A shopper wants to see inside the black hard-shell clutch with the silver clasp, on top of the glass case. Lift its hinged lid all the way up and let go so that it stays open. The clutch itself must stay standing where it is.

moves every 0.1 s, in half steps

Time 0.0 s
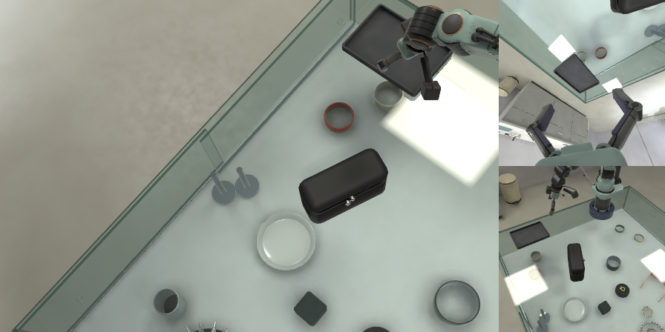C568 R533748390499594534409513460092e587678337

hold
R495506493496506501500
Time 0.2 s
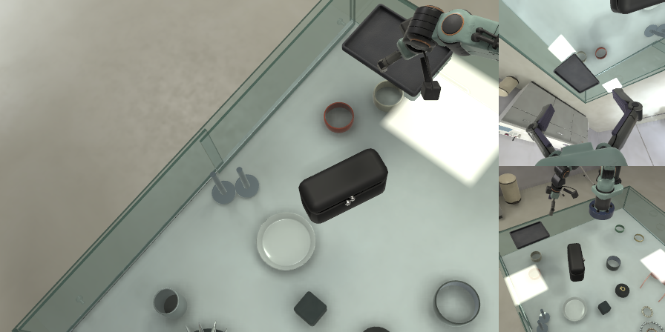C568 R533748390499594533409513460092e587678337

R487514481489514506500
R476526463480526511500
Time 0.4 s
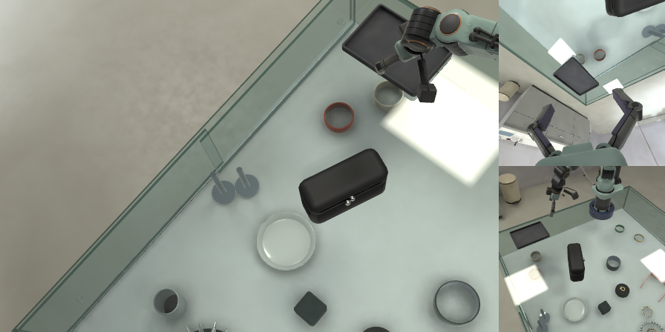C568 R532749389498595530407510464092e586678338

R464534449471538515500
R460538440465546516500
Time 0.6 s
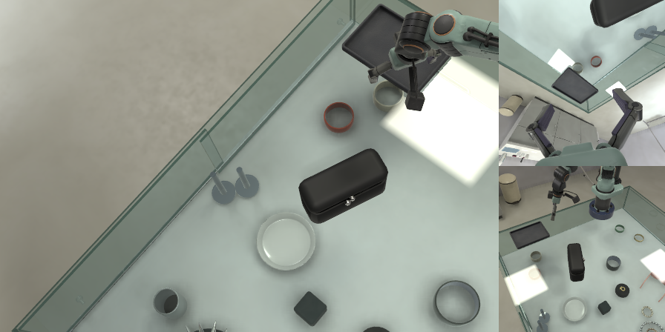C568 R529753384497598521403502475092e585679340

R459538436462548518500
R459536434462548520500
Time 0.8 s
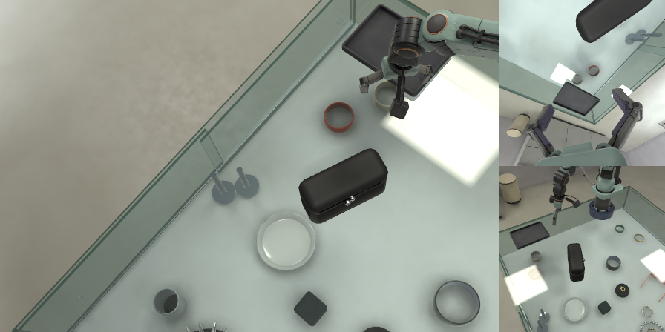C568 R525756378494599511401495490092e584680344

R461534436462550520500
R464530437462550520500
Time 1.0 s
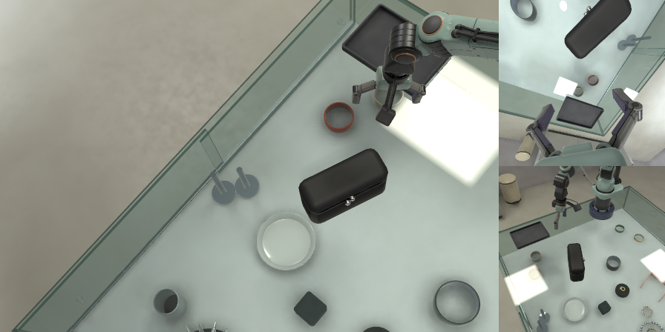C568 R522759372489599501401489506092e583680347

R466528439462550518500
R468528441462550520500
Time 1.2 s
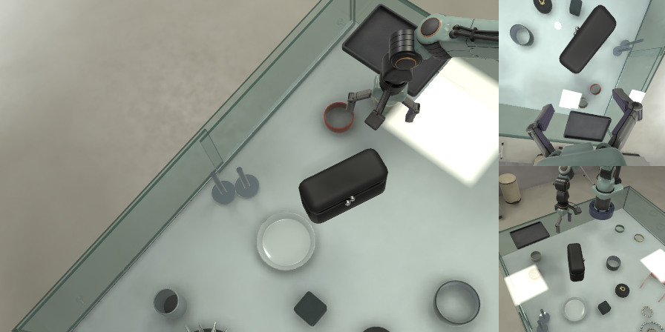C568 R520761368484599494403486518092e583681349

R469528446462548520500
R473526448462548520500
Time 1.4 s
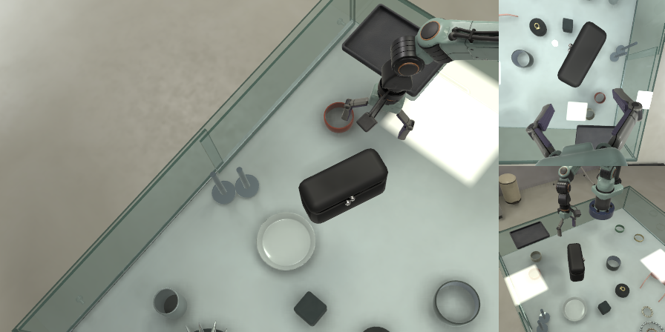C568 R516764362475595484409483538092e583681351

R474526453462548518500
R477526457462550518500
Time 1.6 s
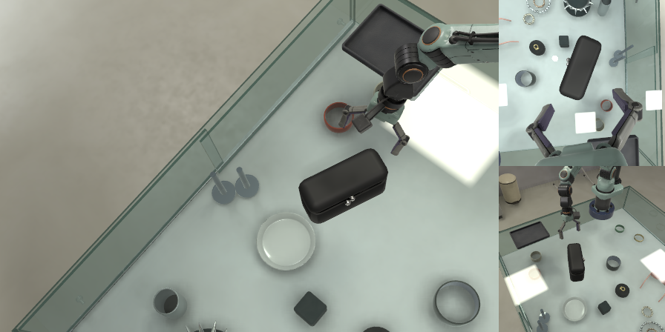C568 R514766358467592477417483553092e583682353

R480528462462550520500
R484528467462548520500
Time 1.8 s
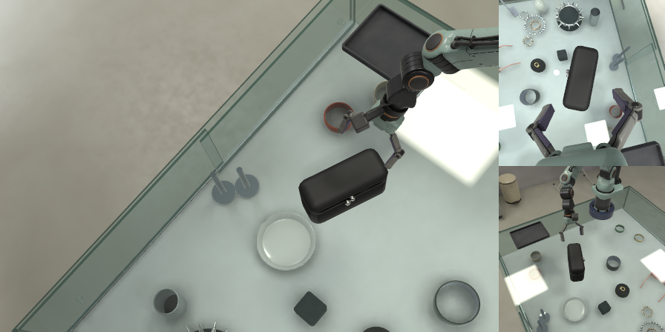C568 R512769355458587473427486567092e582682354

R486528473462548520500
R489528480464546518500
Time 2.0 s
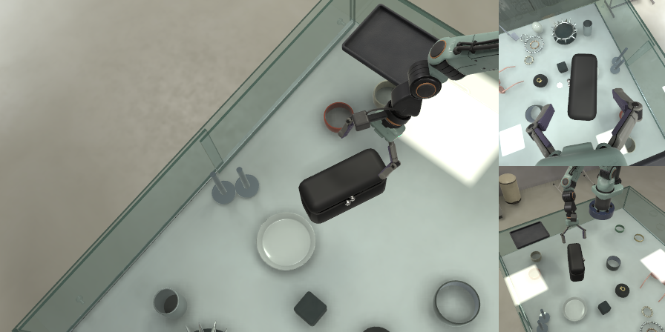C568 R511771352449581470438490578092e582683355

R492528486469542515500
R495522493476534512500
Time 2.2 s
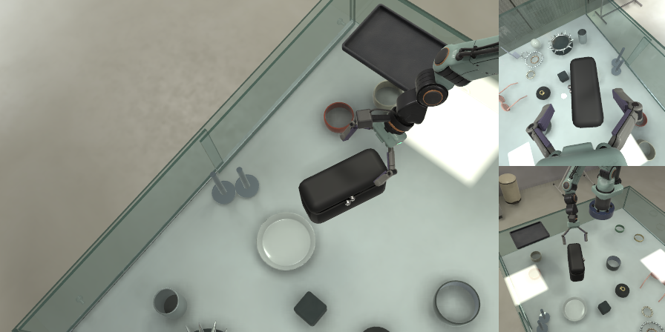C568 R510774351442575469449495586092e581684356

R496518497482524511500
R498512500488516508500
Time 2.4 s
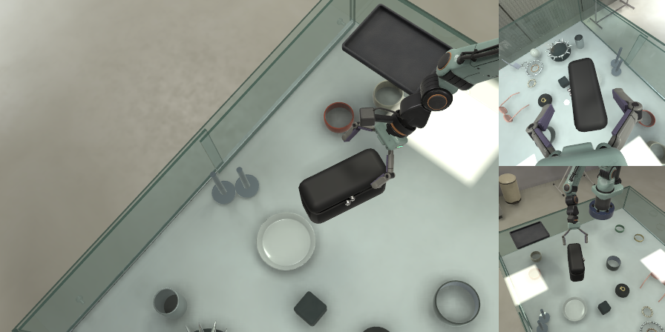C568 R510775351437572470455499589092e580685357

hold
hold
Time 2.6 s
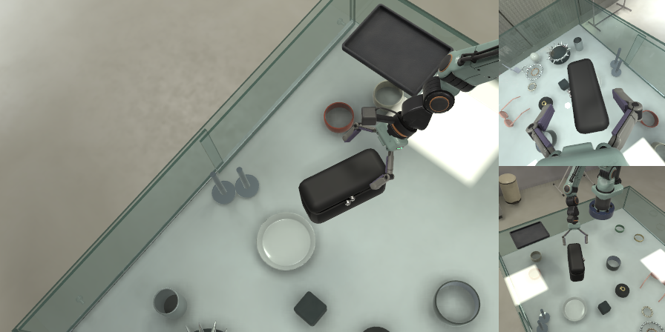C568 R510776351436571470457499590092e579686358

hold
R500502500
R500512500
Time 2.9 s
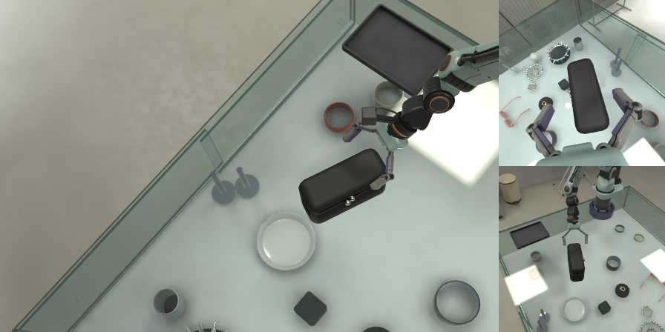C568 R510776351436571470457500590092e579686358

R498524502
R496536501
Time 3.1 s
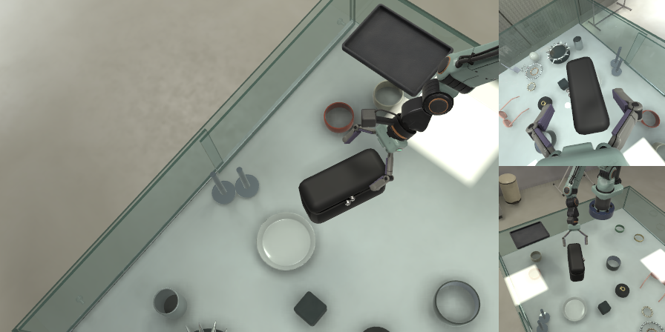C568 R510778351436571470457500590092e578687358

R496544501
R498548502
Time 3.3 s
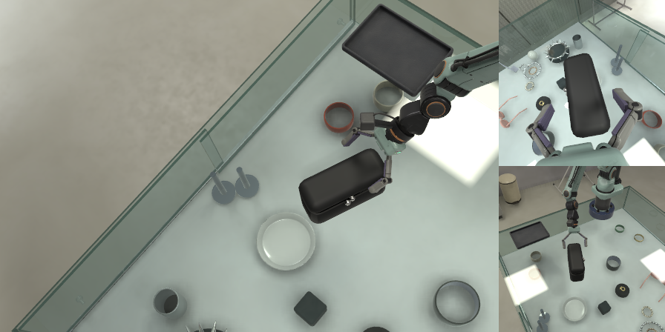C568 R509782351436571470457500590092e576689359

R500548502
R500542502
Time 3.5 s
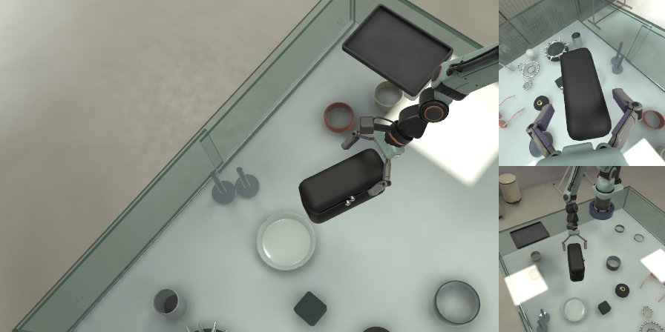C568 R509787351436571470457499590092e573692360

R500534500
R500522500
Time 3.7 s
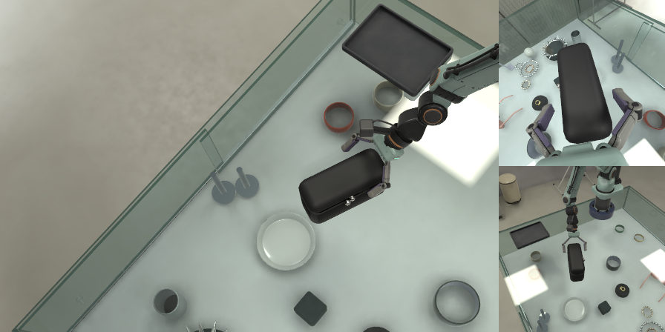C568 R509789351436571470457499590092e571694361

R500514500
R500508500
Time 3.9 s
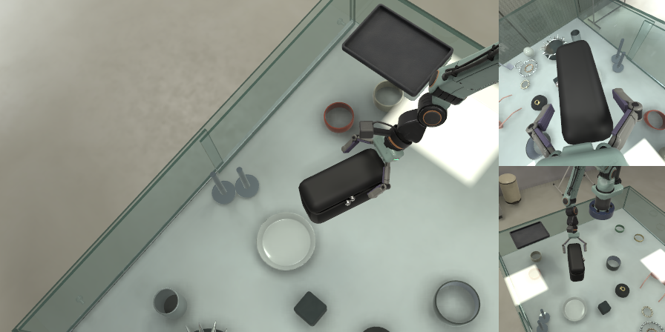C568 R509790351436571470457499590092e570696361

hold
hold
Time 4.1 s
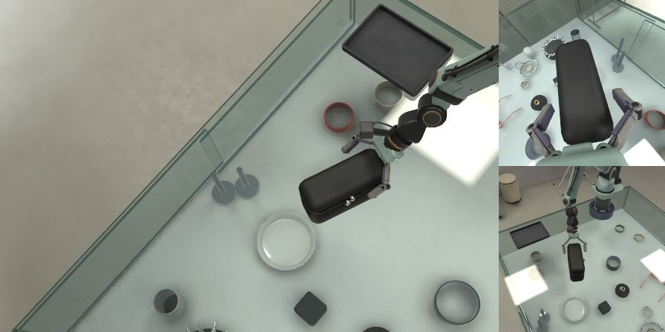C568 R509791351436571470457499590092e570696361

R500500500498500500460
R500500500498500500460
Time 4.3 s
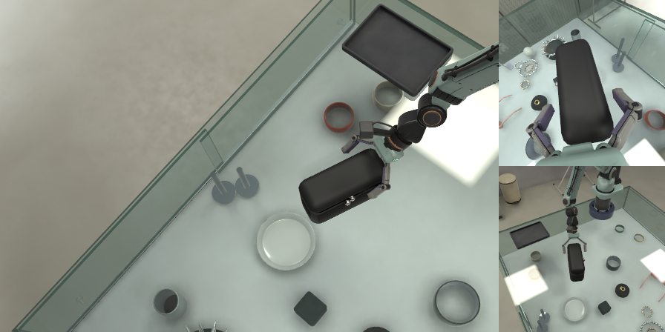C568 R509791351436571470457500590090e570696362

R500500500500500500460
R500500500500500500460
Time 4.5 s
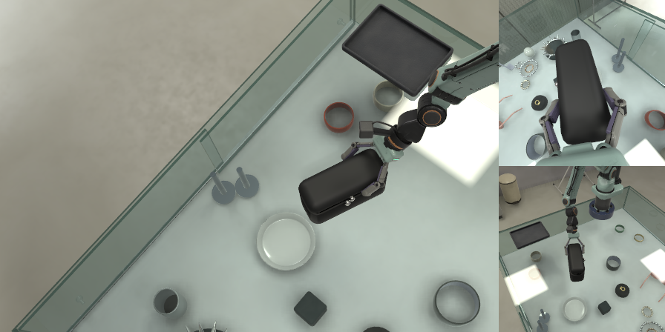C568 R509791351436570470457500590070e570696362

R500500500500500500460
R500500500500500500490
R500502500500500500490
R500508498500500498490
R501514496498500498500
R501516496
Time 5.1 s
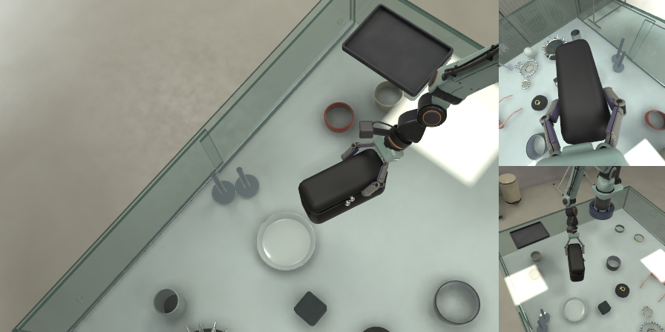C568 R509791351436570470457500590069e570696362

hold
hold
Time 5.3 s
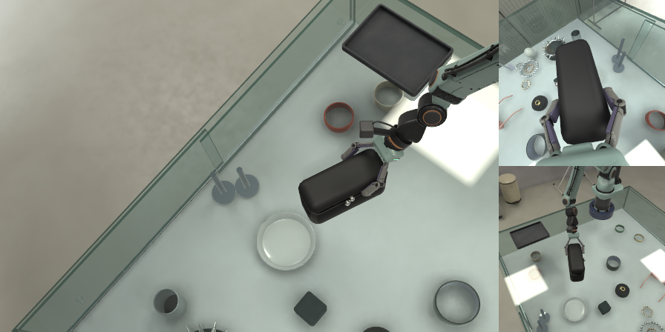C568 R509791351435570469457500590069e570696362

hold
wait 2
R503520494495500495500
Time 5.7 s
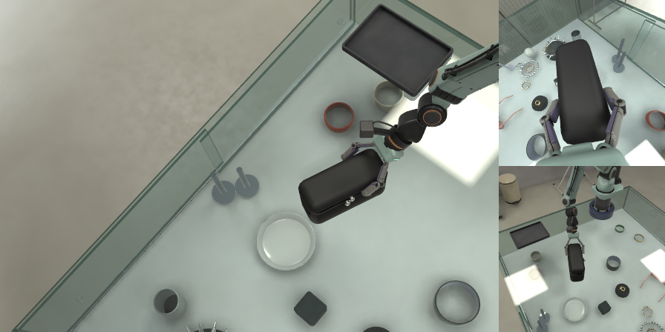C568 R509791351435570469457500590069e570696362

R504524491491500492500
R506524489486500489500
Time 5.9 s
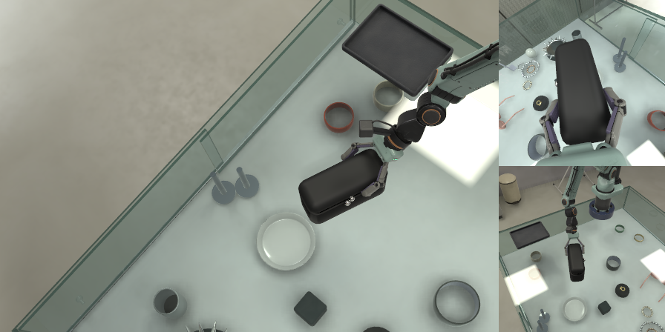C568 R509791351436570468457502590070e570697363

R506518489480500486500
R506514489470500485500
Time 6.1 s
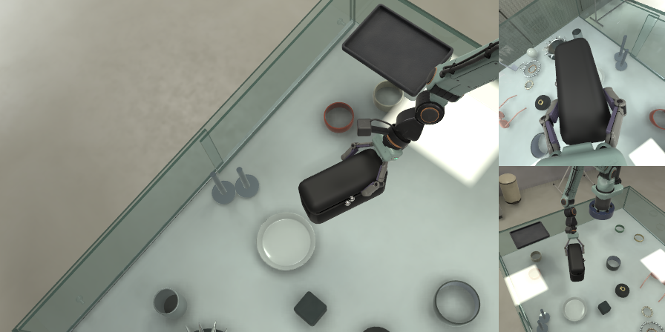C568 R509791351438571466457506590070e570697363

R506510489462500483500
R503502496460500483500e502528547
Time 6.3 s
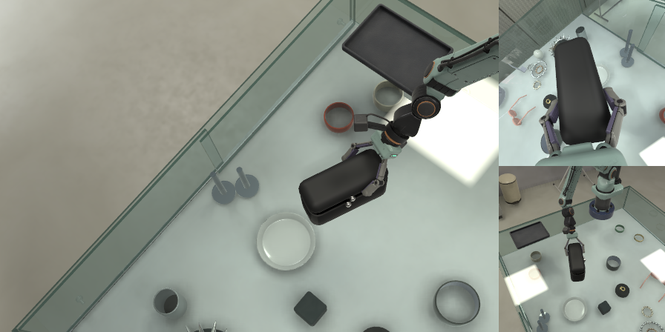C568 R510791351441570460458516589070e570698365

R500496500462500483500
R500498502472500487500
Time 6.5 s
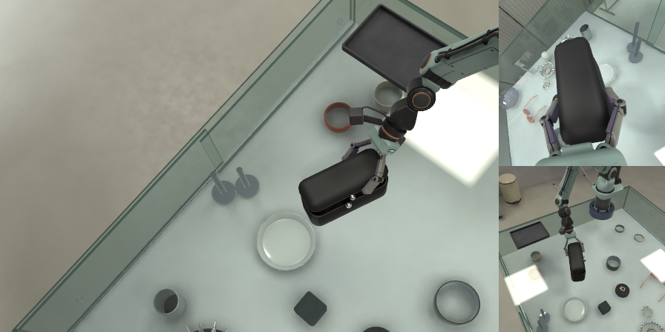C568 R509790351445568452459528587070e570699368

hold
R500504500
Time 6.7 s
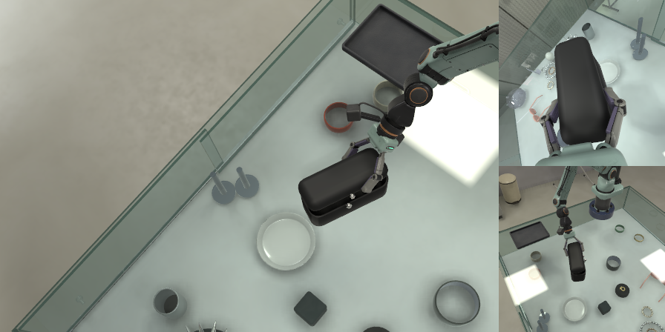C568 R509789351446568450459531586070e571700370

hold
hold
R500502502487500496500
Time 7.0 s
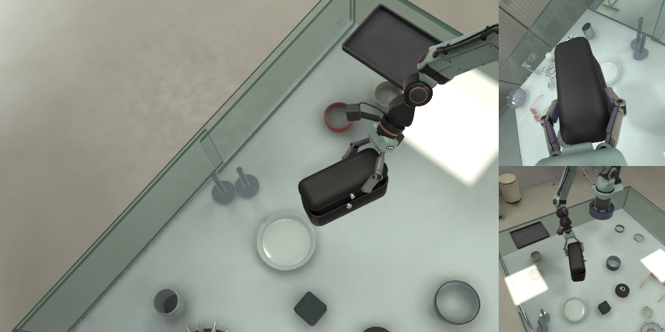C568 R509789351446568450459531586070e571700370

R497498506475500490500
R495496507464500484500
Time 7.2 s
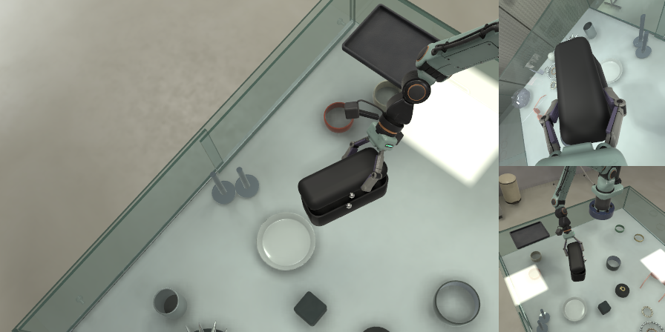C568 R509789352448566446460537584070e571702372

R494496511459500480500
R494496511457500480500
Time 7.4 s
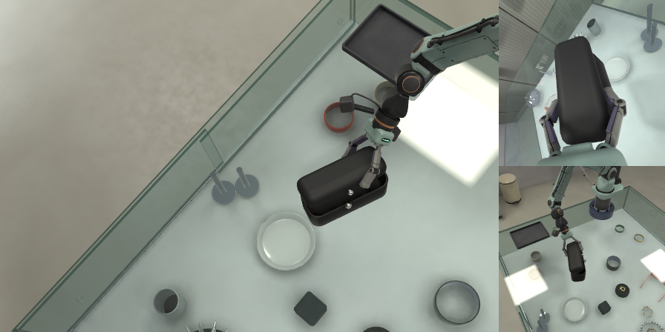C568 R509788353452563439463549579070e570705376

R494496513457500480500
R494498513457500480500
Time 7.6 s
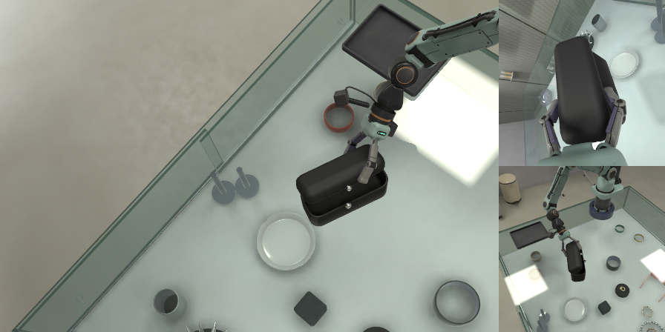C568 R508787354456557431466560572070e571710380

R494498513457500480500
R494500513459500480500
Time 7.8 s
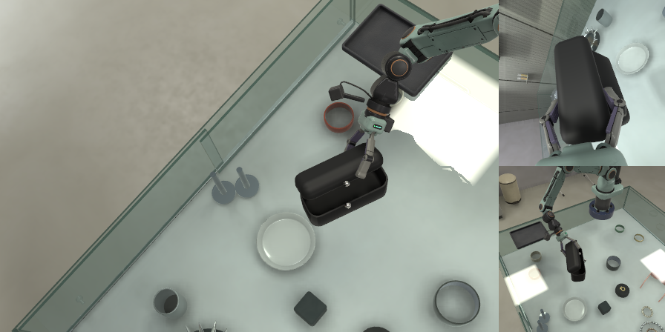C568 R508787355459551424470571564070e571716385

R494500513459502480500
R494502513459502480500
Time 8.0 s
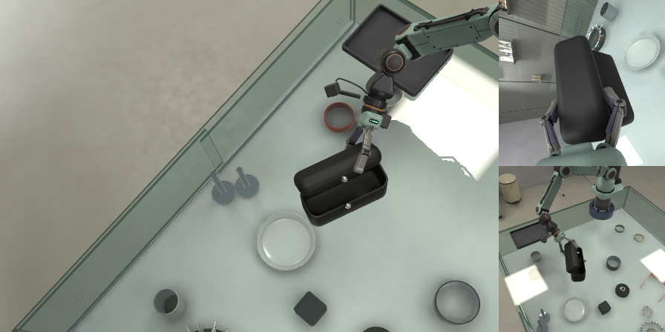C568 R507786356462544419475580555069e571723389

R494502513457502480500
R494504513459500480500
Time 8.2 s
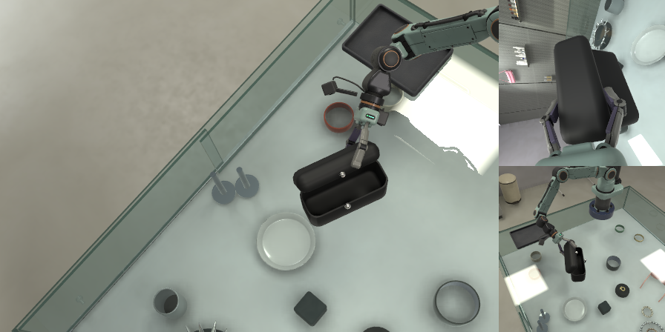C568 R507786357464535414480587544069e572731392

R494504513459500480500
R492506513459500480500e522624512
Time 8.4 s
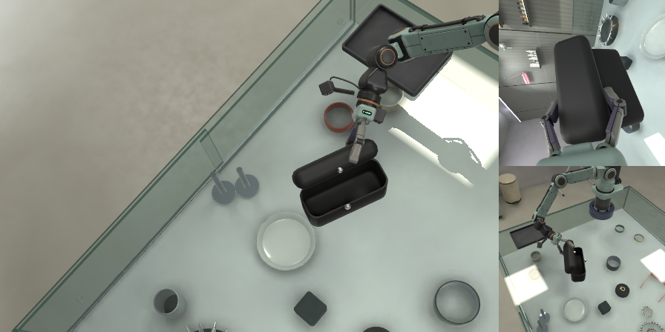C568 R506786358466526410485593533069e574741394

R492506513459500480500
R493506515459502479500
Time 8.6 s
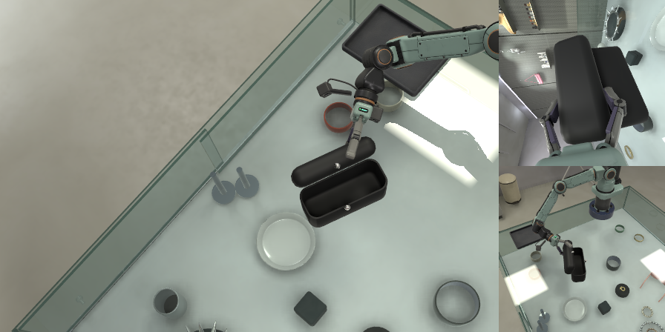C568 R505786359468517407490597521069e576752395

R493508517459502479500
R495508517463502479500
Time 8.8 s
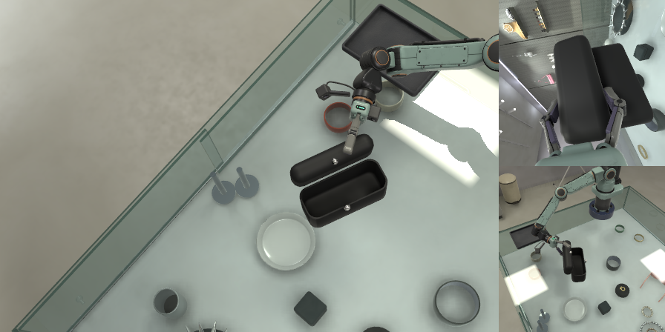C568 R505787360468507405496600509069e577762393

R495508515469502482500
R496506509476500486500
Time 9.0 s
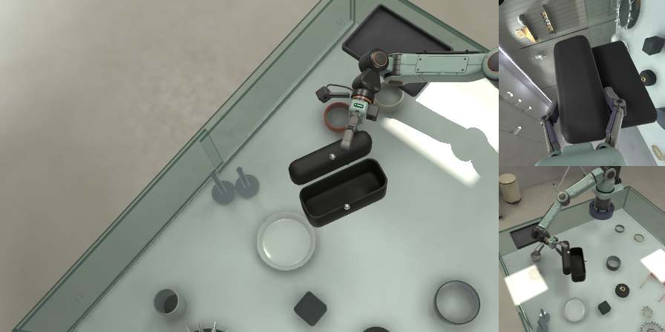C568 R505787361468500405499600500069e577769390

R497504508482500487500
R497504504
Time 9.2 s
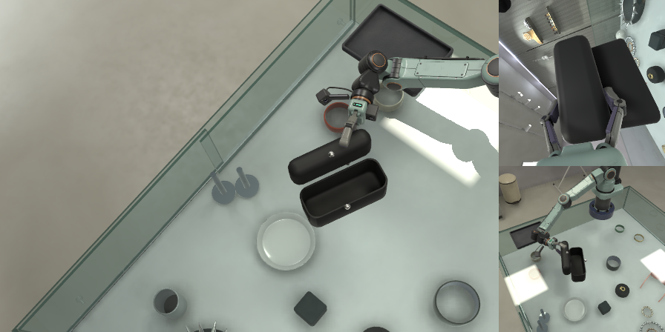C568 R504787362468493406504600491069e577771388

hold
hold
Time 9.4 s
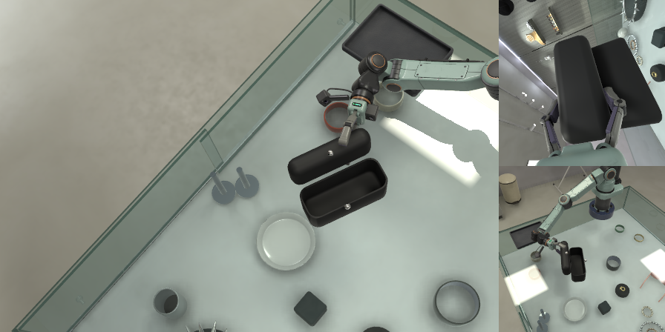C568 R504788362468491406505599489069e577772388

hold
R500502502500500498522
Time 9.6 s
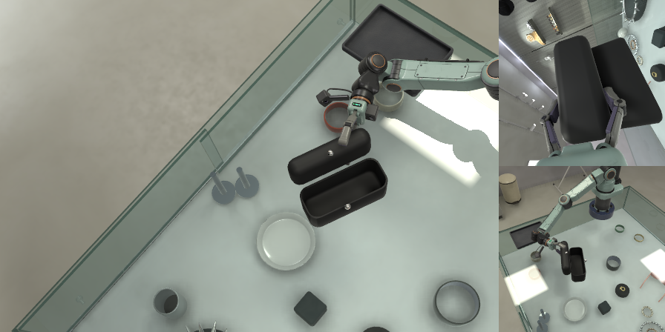C568 R504788362468491406505599489069e577772388

hold
hold
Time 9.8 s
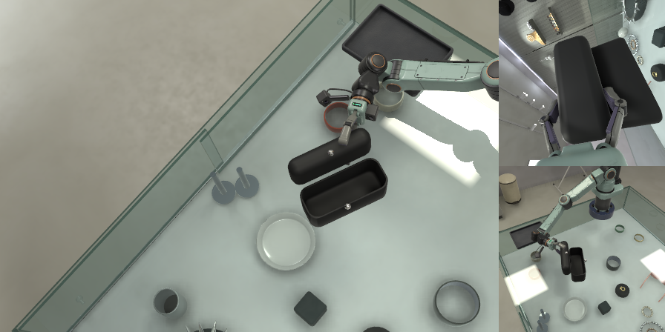C568 R504788362468491406505599489076e577772387

hold
hold
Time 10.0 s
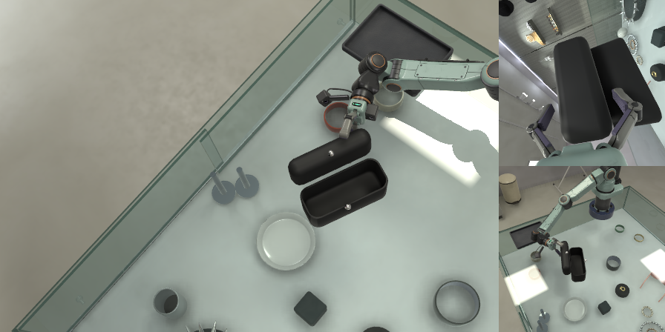C568 R504788362468492406506599489091e577772388

hold
R503500507
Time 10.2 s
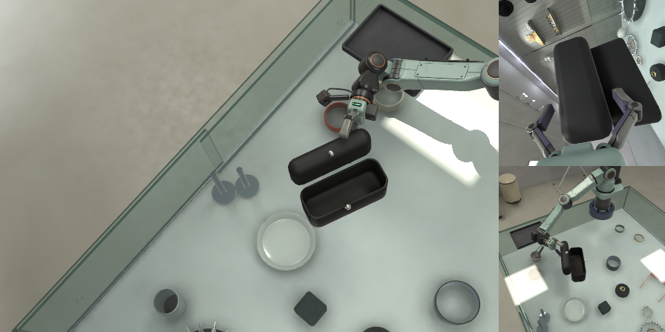C568 R504788362468492406506599489091e577772388

R508500522
R515498543
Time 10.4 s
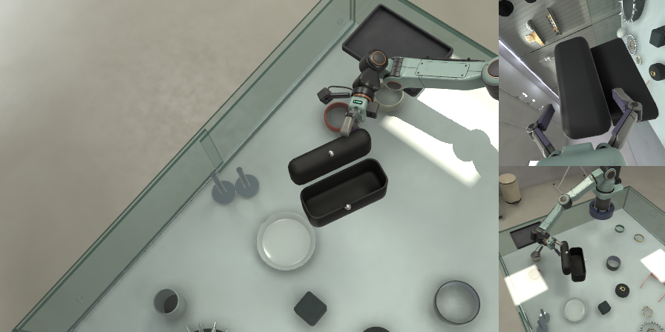C568 R505788365468492406506599489091e577772388

R521494563
R526488574e511488518
